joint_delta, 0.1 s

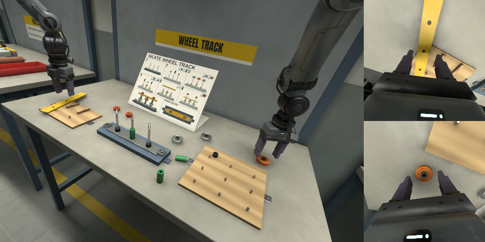R joints 65 41 -122 45 -40 16 81, 484 -504 887, 0 0 -100, -44 90 0, 66. L joints 68 59 -122 88 -39 -9 -49, 365 429 906, 0 0 -100, 24 -97 0, 56. Torso joints 660. Base. Camera -109 -365 1255, 82 30 -49, 41 -90 14

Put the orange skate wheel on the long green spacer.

R466465500433516527496488 B500500500
